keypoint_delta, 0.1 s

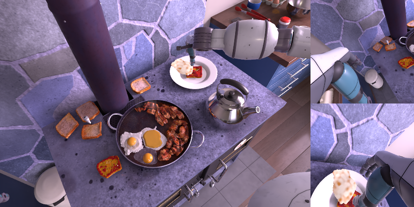R 140 705 820, 3 99 13, -2 -13 99, 70, tips 21 13 154, 33 103 155, 9 103 154. L -384 505 37, 0 100 0, 56 0 -83, 119, tips 21 14 152, 30 -130 154, 6 -130 154. Base. Camera 839, -6 80 59, 100 7 0

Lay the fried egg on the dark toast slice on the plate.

R491499498495502500524496507t500500500m500500500 L500500500 B500500500
